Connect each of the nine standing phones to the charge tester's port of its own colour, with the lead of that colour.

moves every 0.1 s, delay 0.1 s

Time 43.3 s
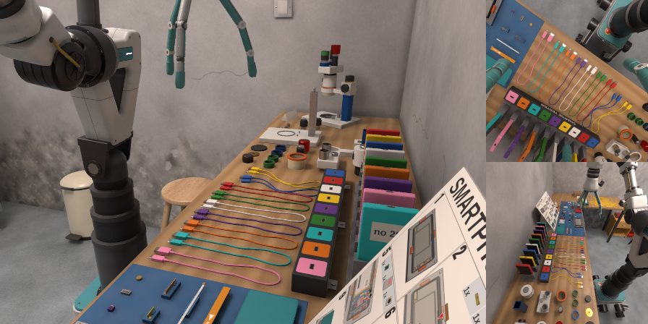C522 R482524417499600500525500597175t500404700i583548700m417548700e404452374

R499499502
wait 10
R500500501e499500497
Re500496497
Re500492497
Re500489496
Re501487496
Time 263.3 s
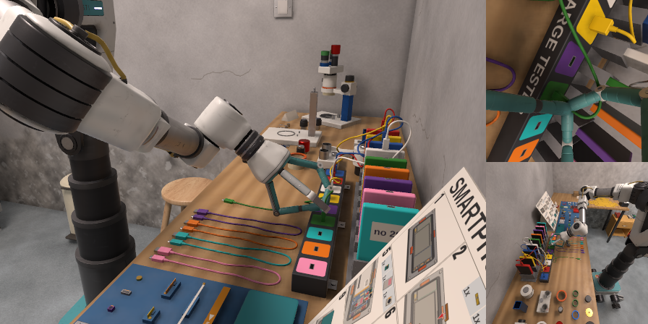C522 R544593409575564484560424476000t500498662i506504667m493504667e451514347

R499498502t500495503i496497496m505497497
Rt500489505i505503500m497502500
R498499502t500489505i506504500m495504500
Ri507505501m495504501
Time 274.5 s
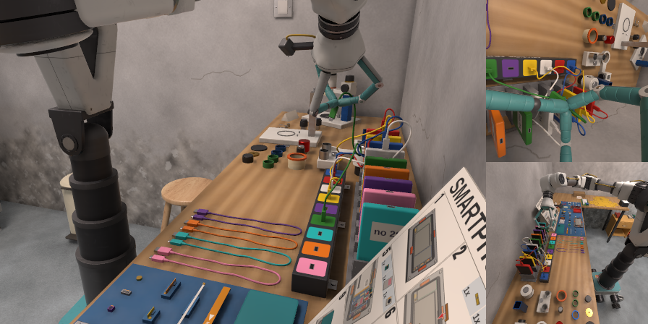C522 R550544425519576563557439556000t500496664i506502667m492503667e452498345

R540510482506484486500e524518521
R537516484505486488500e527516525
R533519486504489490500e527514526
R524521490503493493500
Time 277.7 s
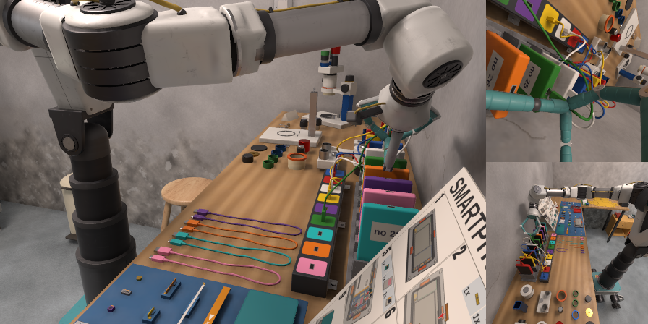C522 R570560418518565573527425560000t500496664i506502667m492503667e465509358

hold
hold
R499501501t500507497i485493491m514494492
R498502500t500511493i479489485m519491486
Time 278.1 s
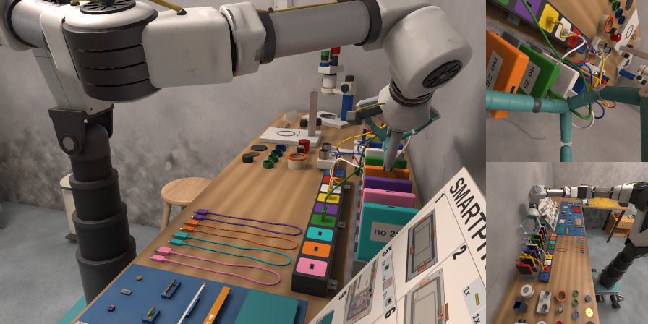C522 R570560418518566573527425560000t500496664i506502667m492503667e465509358

R498502500498500500500t500512493m520490486
R498502499497501500500i478488485
R498502498496500501500
R497503497497500501500
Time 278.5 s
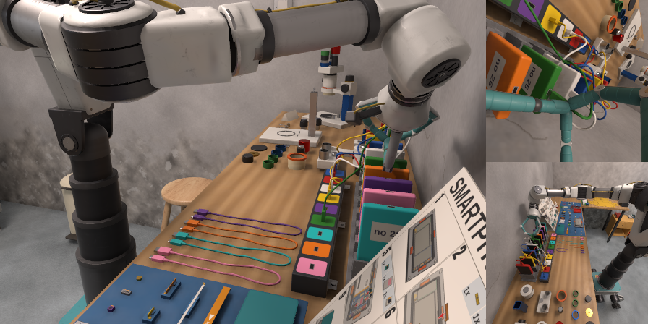C522 R570560417518568571528427562000t500497663i506503667m493503667e465509358

R497504497497500501500
R497505497497500501500
R498507498497500501500m521489486
R498509499
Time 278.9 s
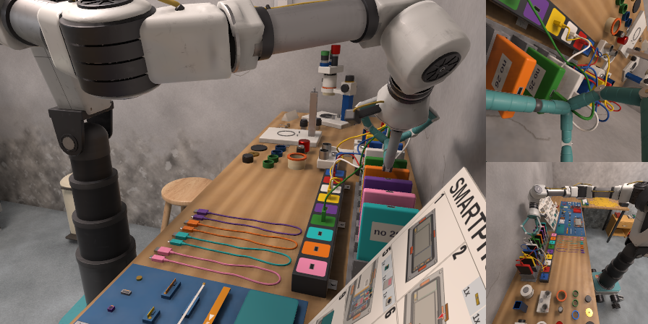C522 R570561416518570569528429565000t500498663i506503667m493504667e465508358

R499511500
R499513501
hold
hold
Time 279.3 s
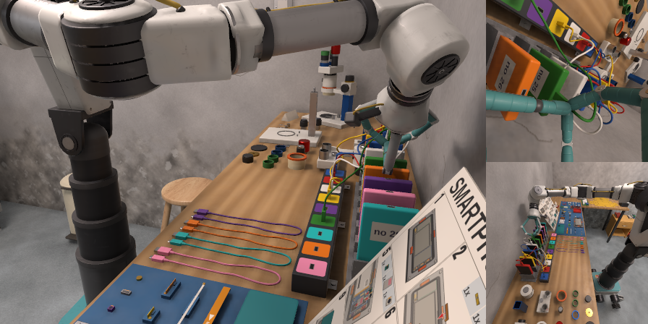C522 R570562416518570569528429565000t500499662i506504667m493504667e465508358

R498509500
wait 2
R499504501t500507495i480488486m519489487
R499499502t500500499i490493493m510494494e501496500
R499498502t500491504i501500498m500500499
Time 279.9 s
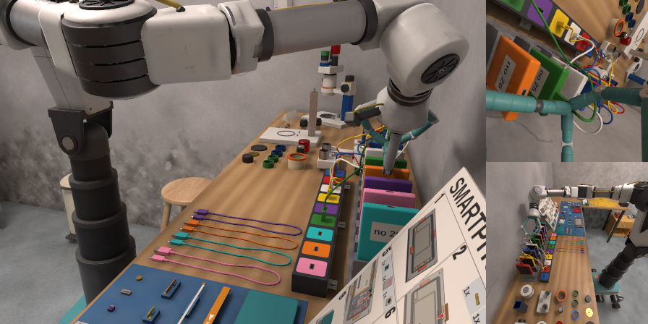C522 R570562416518571568528430565000t500497662i506503667m493504667e465508358

Rt500488505i506503500m496503501
Ri506505501m495504501
Ri506504501m495503501
Ri502501500m498501500
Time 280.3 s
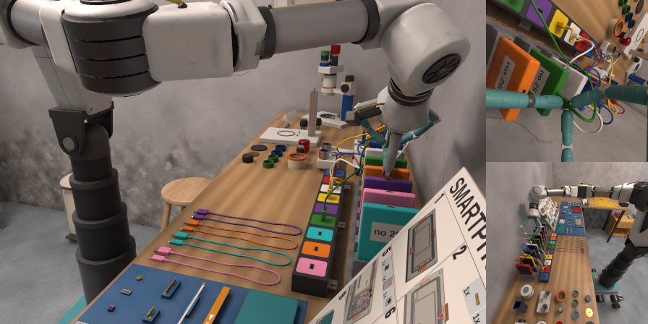C522 R570562416517571569529430565015t500486667i512507668m488507668e465507358

hold
Ri499499500
hold
R499496499t500498500i501501500m499500500
R497487492
R493477485500501501500
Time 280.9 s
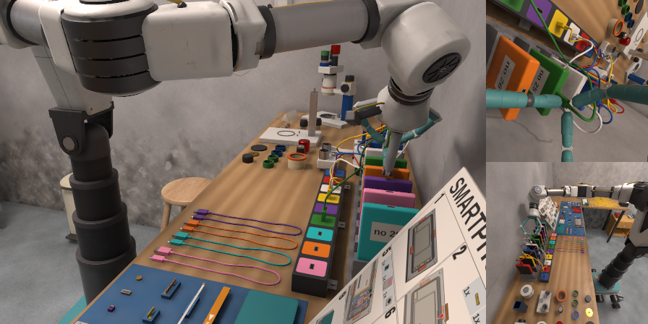C522 R569560415517571569529430565018t500485667i513508667m487507667e465507357

R486469481498504503500
R478468481497507505500
R471474489495511508500
R466485497493514511500t500503500i497498500m502499500
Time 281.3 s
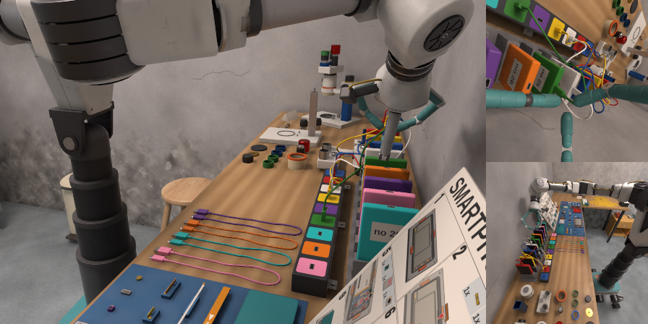C522 R562551409519574564539434565018t500484667i513508667m487507667e458502350

R464492504493516513500t500503498i496498498m504498498e477481479
R463496507492516514500t500510494i488493493m512493493e480482483
R463497508492517514500t500502499i497498499m503498499
R463498508492517514500t500507497i492496496m508496496
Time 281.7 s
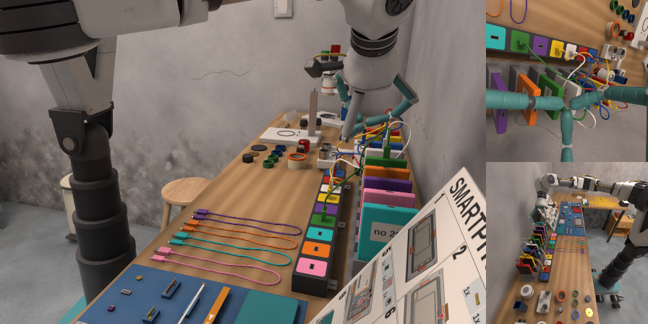C522 R551550409518582554558447561001t500492663i506503663m494502663e450495343

R464499508493517514500t500496504i505503504m495504504
R464500508493517514500
R463502509492516514500
R463504509492516514500
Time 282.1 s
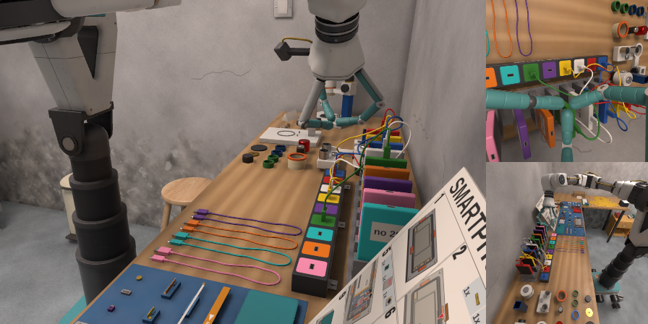C522 R539551411514589544577463551010t500488667i510506667m490506667e446492340

R462506509492516514500e494489497
R463509509492517514500e493490496
R462511509492517514500e496493498
R461514509492517514500e498496499
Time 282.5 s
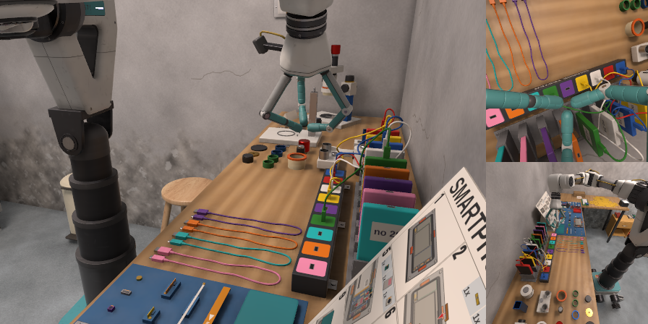C522 R526554413507594533591481537011t500488667i511506667m489506667e444488339

R461517508492517514500e498498499
R461520508492517514500e499501499
R461524509492517514500e500502500
R460528510493517514500e501504500
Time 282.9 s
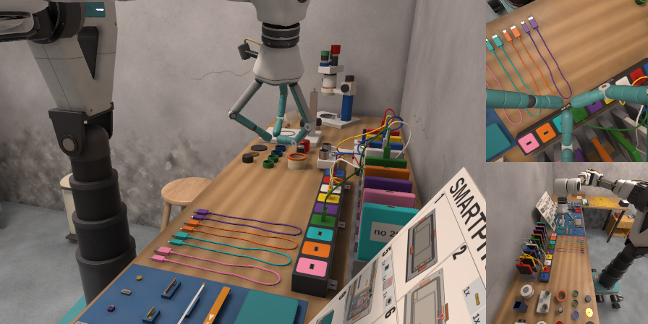C522 R510563415495597522599501516011t500488667i511506667m489506667e444488339

R459531510493516514500
R458535510492516514500
R458537509492516513500
R458539510492517513500
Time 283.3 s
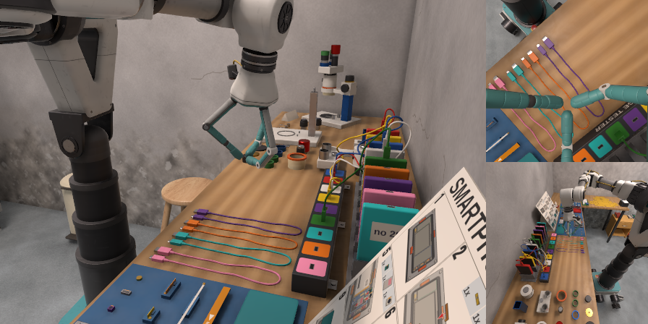C522 R497573417485597516599516498011t500488667i511506667m489506667e445490340

R457542510492517513500
R458543510493516513500
R463542509494513511500
R469538507495510509500e502518503
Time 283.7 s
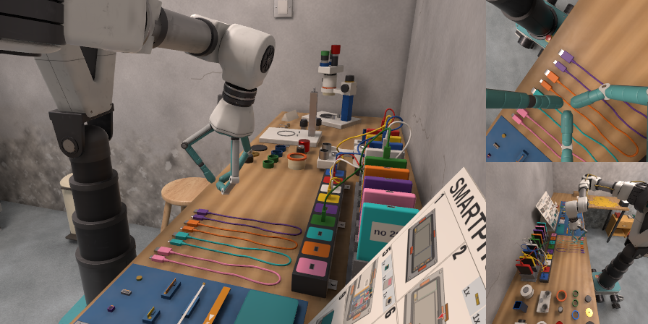C522 R482588420473595512593529478011t500488667i511506667m489506667e447497341

R477530505497507506500e500514502
R484523504498505503500e499509501
R490516503499503502500e499507500
R494509502e499505500
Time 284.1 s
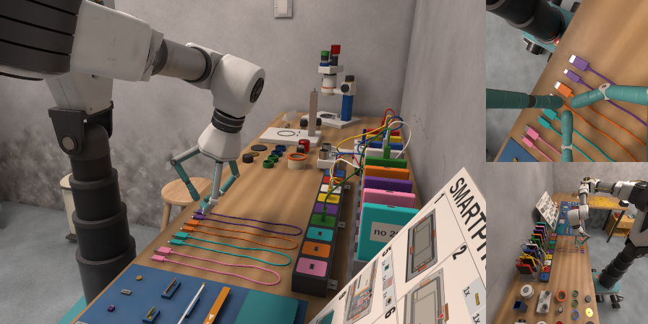C522 R475598421468594511589534471011t500488667i511506667m489506667e448501342

R497504502e498504499
hold
hold
hold
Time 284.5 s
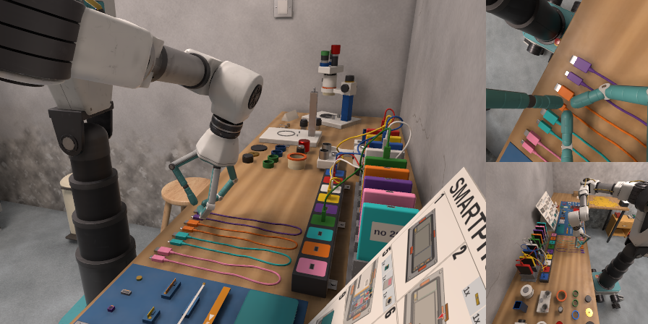C522 R475599421468594511589534471011t500488667i511506667m489506667e448502342

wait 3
R500499501
hold
hold
R500501501
R500510500499500500500
R500519500
R500523500
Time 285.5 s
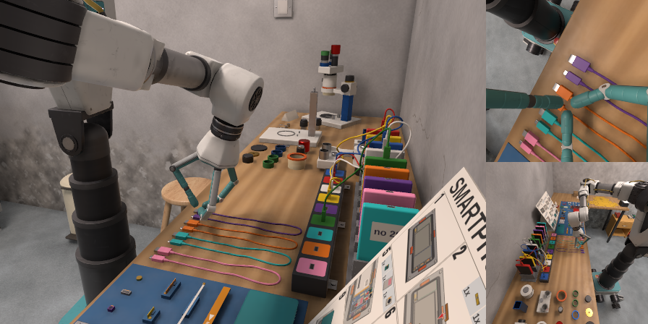C522 R475602421468594511589534470011t500488667i511506667m489506667e448503343

R500520500
R499514501
R497508502
R496504502
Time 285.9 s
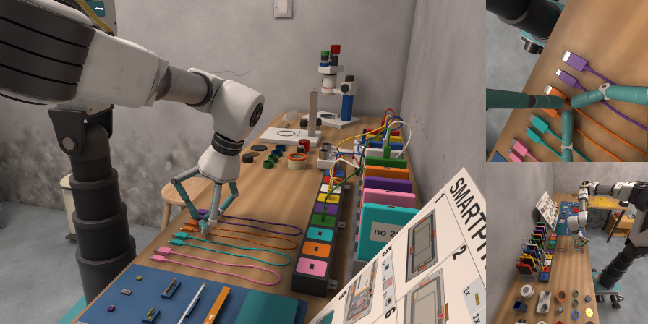C522 R475608421468594511589534470011t500488667i511506667m489506667e449507343

R496502502
R497504502
R498506502
R499508501
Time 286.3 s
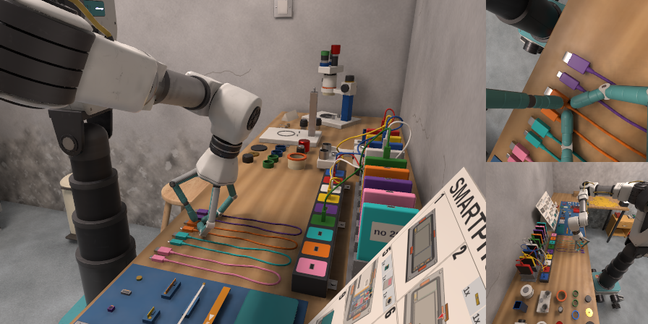C522 R474609421468594511589534470011t500488667i510506667m489506667e448507343

R499509501
R499509501t500500502
hold
Ri501501502m500501502
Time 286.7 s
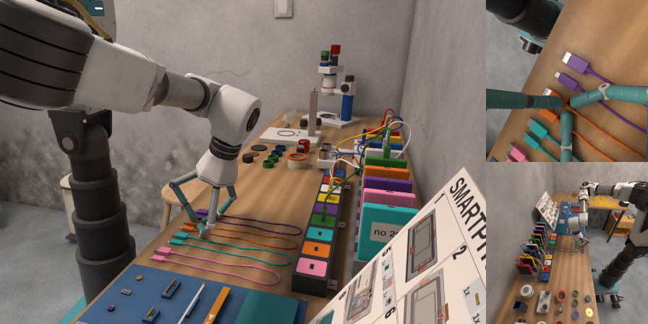C522 R474609421468594511589534470011t500487665i510505666m489506666e448508343

Rt500500504
Ri501502502
hold
Rt500503502i496499501m504499501
Rm504498501
Ri496498501
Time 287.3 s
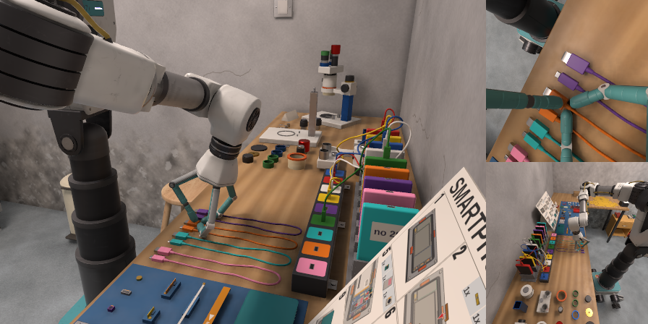C522 R474609421468594511589534470008t500488666i508504667m492504667e448508343

Ri496498501m500501501
Ri496498500
Rt500499502i499500500
Rt500500501i497499499m503499499
Rt500502500i495497497m507497497
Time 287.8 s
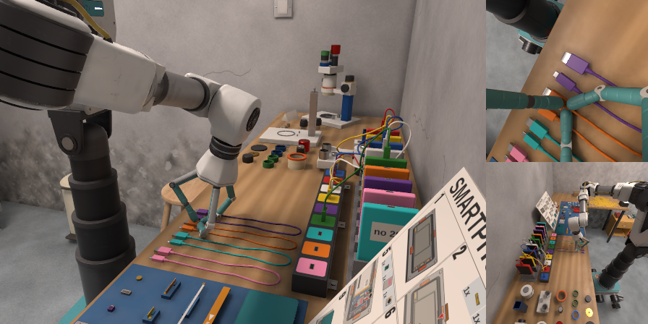C522 R474609421468594511589533470006t500487665i506503667m491504667e448508344

R498505501t500503500
R497500501
R497497501
Ri494498497
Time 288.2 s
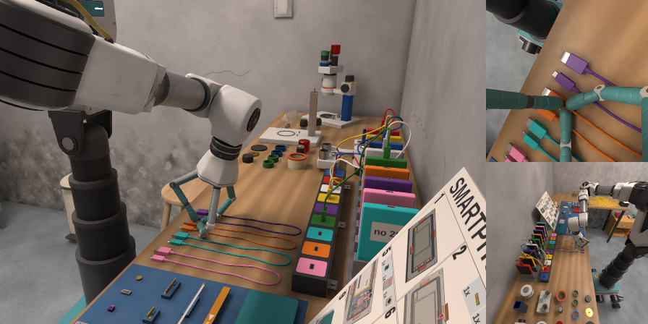C522 R474609421468594511589534470005t500489665i506502667m492503667e448508343

R498495501
R499493501t500502500
R500489501m506498497
R499486501i493498497
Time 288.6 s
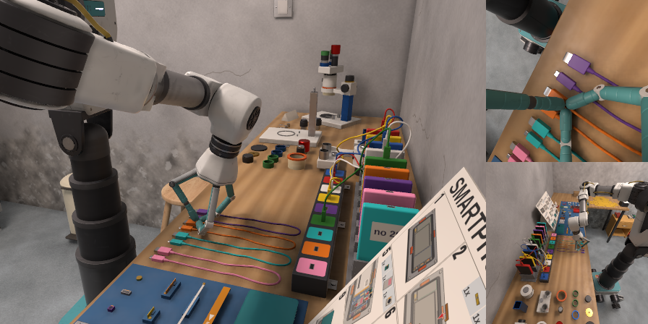C522 R474608421468594511589534470003t500491665i506502667m492503667e448507343

R499483501m507498497e499488498
R499479501e499486498
R500477501t500501500e498488498
R499476502i493498496e497489497
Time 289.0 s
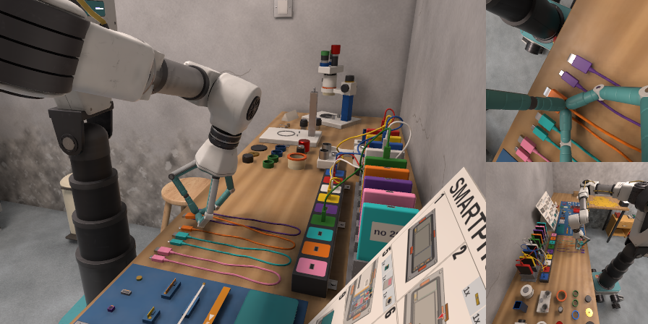C522 R474602421468594511589534470003t500491665i506502668m492503667e448503342

R500480501
Rt500501500
R499494501
Ri492497496
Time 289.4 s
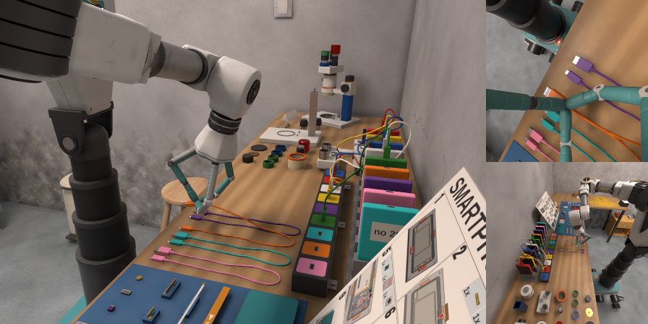C522 R474596421468594511589534470002t500492665i506502668m492503667e447500342

hold
hold
Rm508498496
R501498501t500502500i491497495m509497496
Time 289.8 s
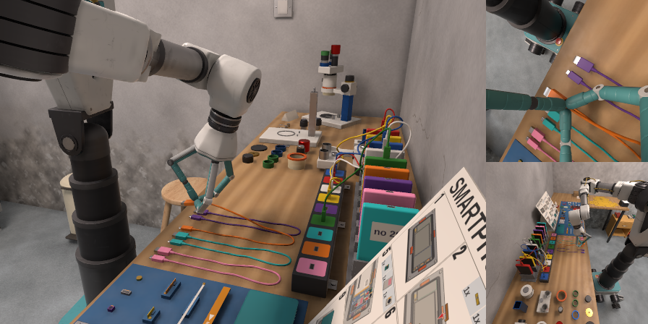C522 R474596421468594511589534470002t500492665i506501668m492502668e447500342

R508492496498500496500t500505497i487495492m512495493
R517484490497500490500t500506497i487494492m513495492
R527476483495500484500i486494491m513494492
R534472478495501480500
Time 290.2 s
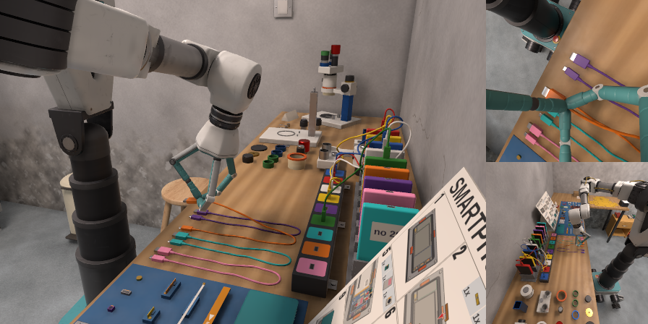C522 R478593419474596509591527470000t500494663i506501668m493501668e445498340

R538473477494501478500m514495492
R538478477494501477500t500504498
R537484477493500477500e481494490
R536488477493500477500
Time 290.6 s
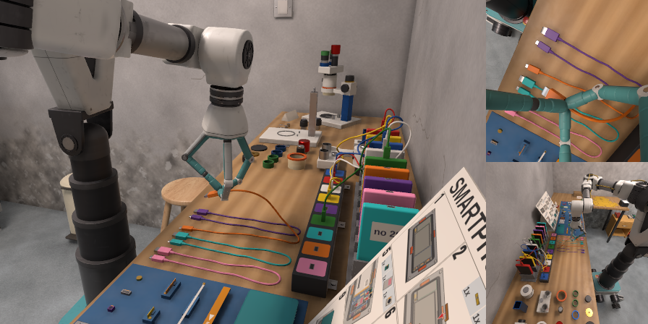C522 R495585409503600501595498468000t500494663i506500668m493501668e439494336

R535491478493500477500
R535493478494501476500
R535495479494501476500
R535496478493500476500
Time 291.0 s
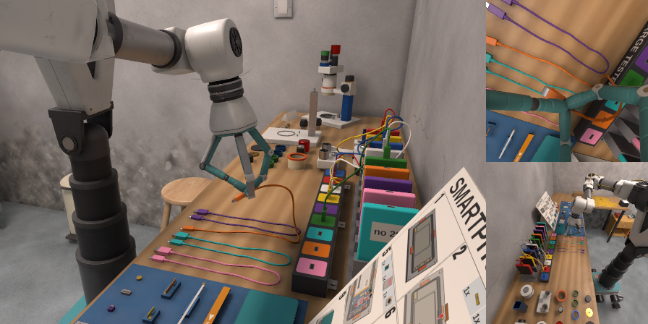C522 R507582401526596495591474468000t500494663i506500668m493501668e433497334

R535498478493500477500
R535500478493500477500e484516495
R536502478494501476500e485518496
R536504478494501476500e486521497
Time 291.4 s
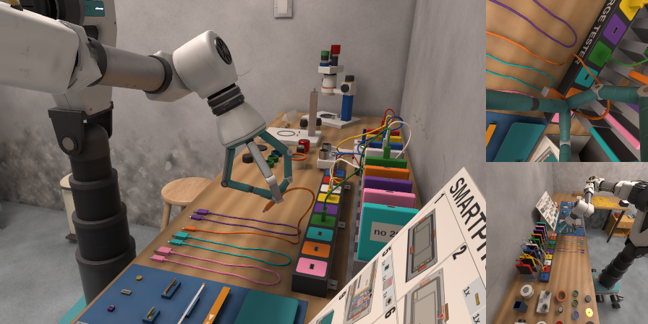C522 R521581393551585487580448471000t500494663i506500668m493501668e429502332

R532507480494500478500e489522499
R528510482494500481500e492521500
R522512487496500485500
R516513492497500489500
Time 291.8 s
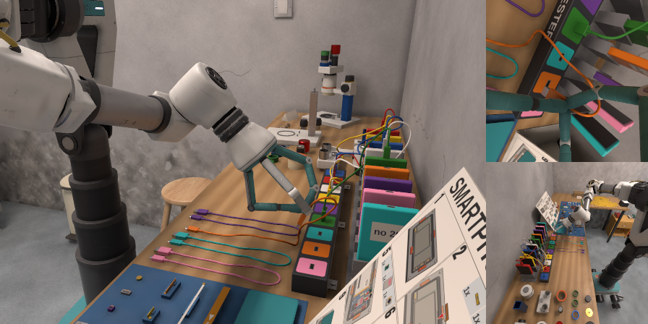C522 R534583385569570482565429474000t500494663i506500668m493501668e427509333

R509511496
R503508499
hold
R499501501
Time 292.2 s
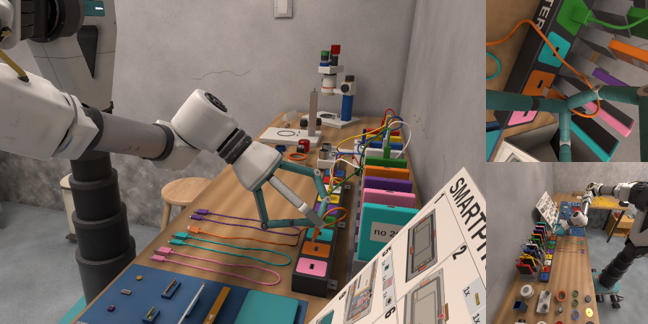C522 R537587383574564480560424476000t500494663i506500668m493501668e427512333

hold
hold
hold
hold
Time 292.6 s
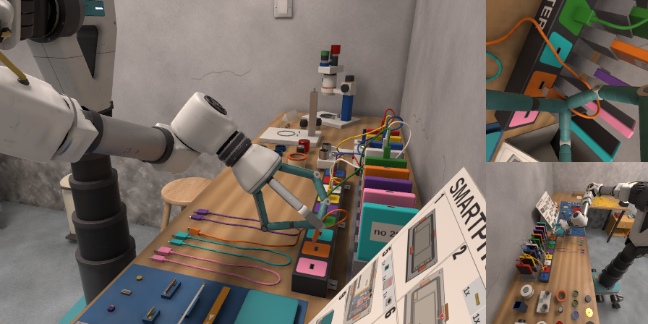C522 R537587383574564480560424476000t500494663i506500668m493501668e427513333

hold
hold
hold
R502503501499500500500
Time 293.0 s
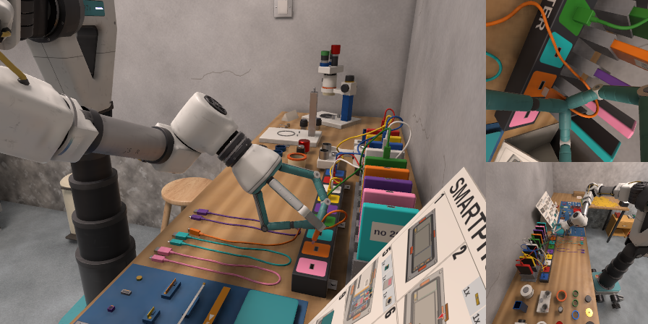C522 R537587383574564480560424476000t500494663i506500668m493501668e427513333

R504507502497500500500
R504508501
R504506500
R502503499
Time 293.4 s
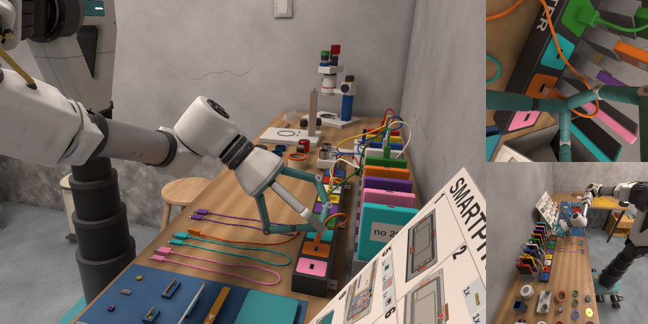C522 R539590383574564479560423478000t500494663i506500668m493501668e429514334

R501501499
R501501499
R500501500
R497500502
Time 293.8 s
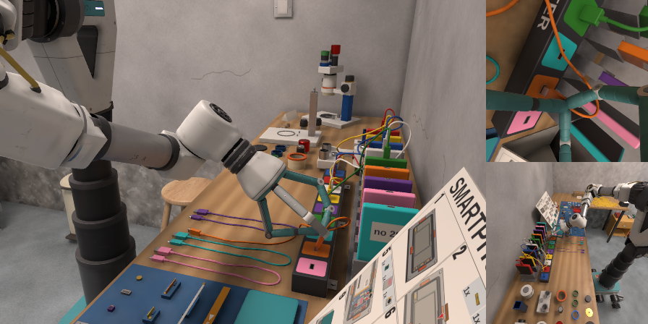C522 R539591382574564479560423478000t500494663i506501668m493501668e429514334

R495500503
R494500503
R493500503500501501500
R493500503
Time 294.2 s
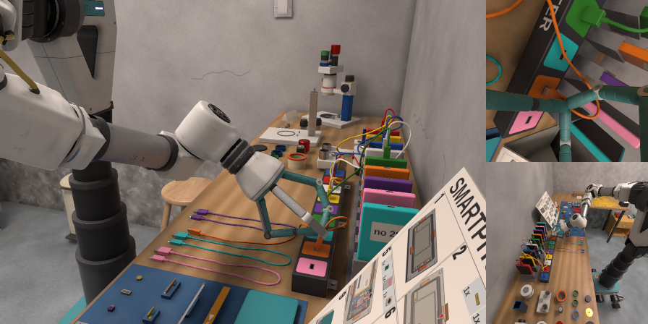C522 R538591383574564479560423478000t500495663i506501668m493501668e428515334

R493500504
R495500503500500500500
hold
hold
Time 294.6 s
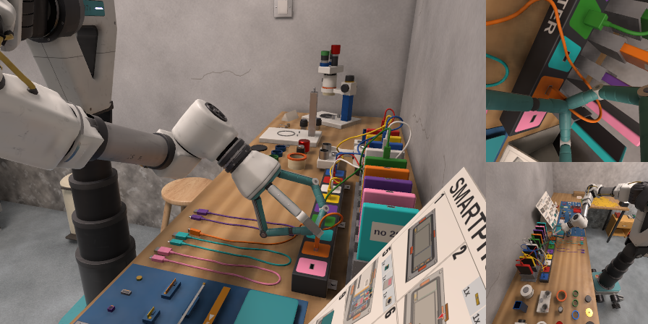C522 R536591383574564478560423477000t500495663i506501668m493501668e428515334

hold
R498503502t500508495i481491487m519492488
R498505502t500512493i477489483m522490484e500499500
R499506502m523489484
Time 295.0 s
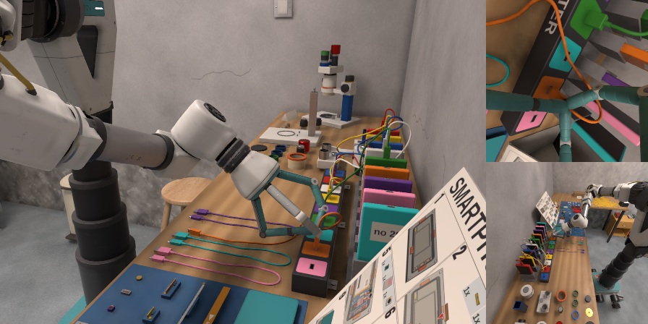C522 R536591383574564478560423477000t500496663i506501668m493502667e428515334

hold
Ri476488483
hold
R500499501500500500500
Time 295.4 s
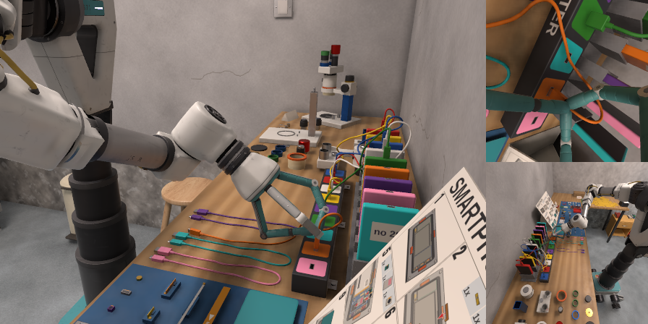C522 R536592383574564478560423477000t500497662i506502668m493502667e428514334

hold
hold
hold
hold
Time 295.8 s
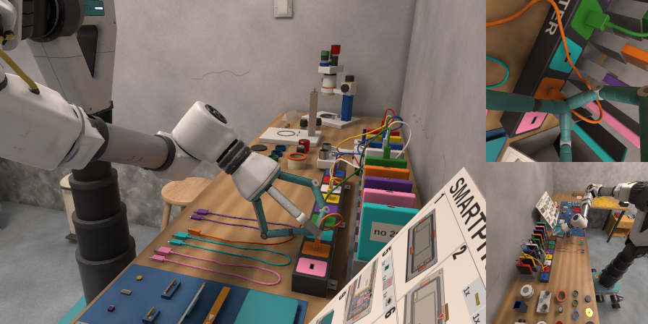C522 R537591383574564478560423477000t500497662i506501668m493502668e428514334

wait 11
R497503502
R496506503
R496509502
R497512502
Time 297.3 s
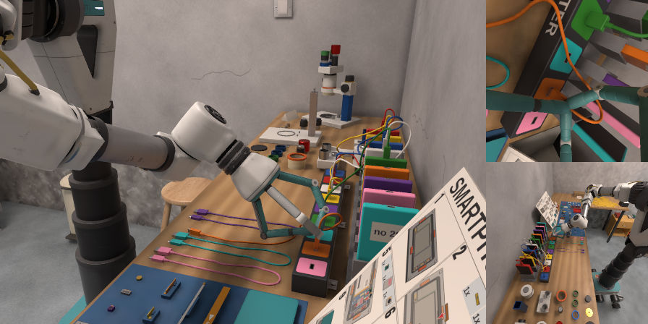C522 R536592384574564478560423477000t500497662i506502668m493502667e428515334

R498514501
R499514501
R498513501
hold
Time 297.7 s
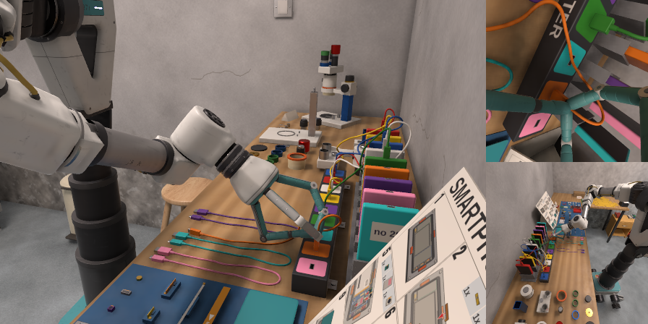C522 R536593384574563478559423477000t500498662i506503668m493504667e428516335

hold
hold
R498505502t500506496i478487485m521488486
R499499502t500499501i489493493m511493493
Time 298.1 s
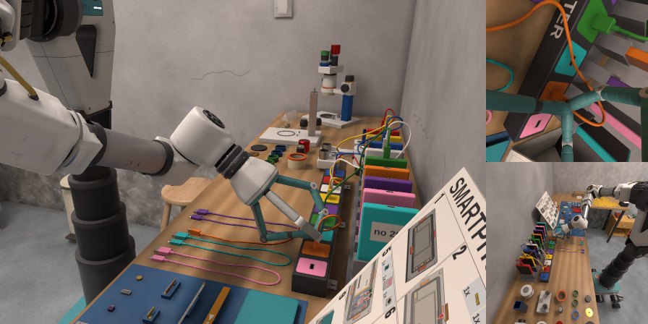C522 R536593384574564479560423477000t500499661i506504667m493504667e428516335

R499498502t500491505i501500499m500500499
Rt500489506i506504500m495503500
Ri506505500m494504500
Ri506505501m495504501
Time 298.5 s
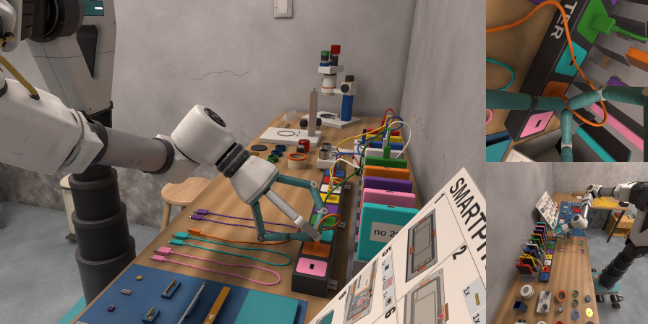C522 R536593384574564479560423477013t500487668i511507667m488506667e428516335

Ri502501500m498502500
Rm501500500
Ri499499500m501499500
R498497502t500498500i501500500m499500500
R490489504500500501500
